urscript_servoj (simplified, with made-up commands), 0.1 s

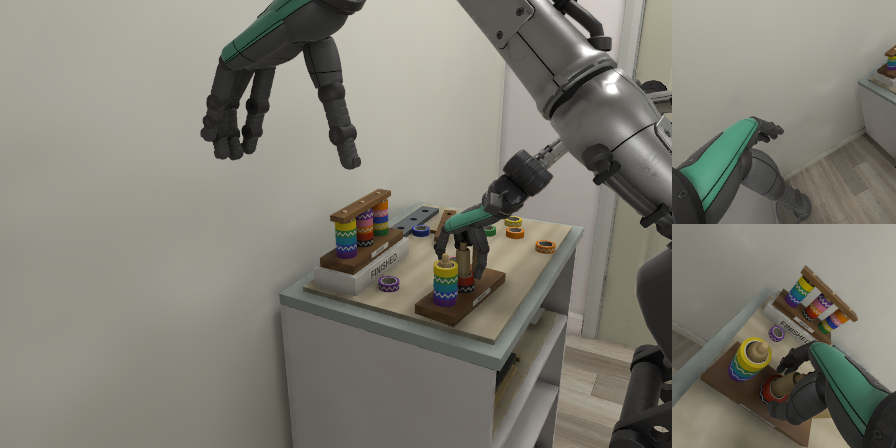R joints 79 45 -97 123 33 -78 89, 444 -87 73, 0 0 -100, 100 -5 0, 42, tips 15 15 125, 24 71 126, 7 73 125, -11 43 56, -22 42 51. L joints 13 87 34 108 89 -95 16, 406 437 422, 0 0 -100, -100 0 0, 96, tips 15 12 123, 21 -106 124, 4 -106 125, -13 -107 122, -28 -104 102. Torso joints 276. Base. Camera 105 811 532, 53 -77 -36, -83 -55 -5
right: servoj([1.3833, 0.7928, -1.6938, 2.1409, 0.5731, -1.3619, 1.5572])
right: rq_move(143)
right: set_thumb([0.015, 0.015, 0.125])
right: set_index([0.024, 0.071, 0.126])
right: set_middle([0.007, 0.073, 0.125])
right: set_ring([-0.011, 0.043, 0.056])
right: set_little([-0.022, 0.042, 0.051])
left: servoj([0.2217, 1.5153, 0.5953, 1.8804, 1.5504, -1.6585, 0.2796])
left: rq_move(0)
left: set_thumb([0.015, 0.012, 0.123])
left: set_index([0.021, -0.106, 0.124])
left: set_middle([0.004, -0.106, 0.125])
left: set_ring([-0.013, -0.107, 0.122])
left: set_little([-0.028, -0.104, 0.102])
set_torso([0.276])
set_base([0.000, 0.000, 0.0000])

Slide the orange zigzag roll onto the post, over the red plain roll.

right: servoj([1.4221, 0.8487, -1.6500, 2.1994, 0.6392, -1.3889, 1.5171])
right: rq_move(79)
right: set_thumb([0.015, 0.003, 0.124])
right: set_index([0.024, 0.088, 0.125])
right: set_middle([0.007, 0.088, 0.125])
right: set_ring([-0.011, 0.041, 0.062])
right: set_little([-0.021, 0.040, 0.056])
left: servoj([0.2224, 1.5151, 0.5962, 1.8824, 1.5503, -1.6599, 0.2811])
set_base([0.000, 0.000, 0.0001])
